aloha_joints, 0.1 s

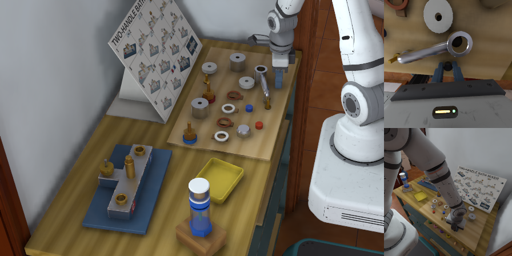R joints 46 25 131 -1 24 -56, 331 -281 23, 0 -1 -100, 19 -98 0, 22. Torso joints 492. Camera 106 1329 1230, 23 -72 -65, -96 -28 -3
[0.802, 0.438, 2.282, -0.013, 0.420, -0.979, 0.20, 0.492]

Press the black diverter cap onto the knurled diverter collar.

[0.802, 0.438, 2.282, -0.013, 0.420, -0.978, 0.08, 0.492]
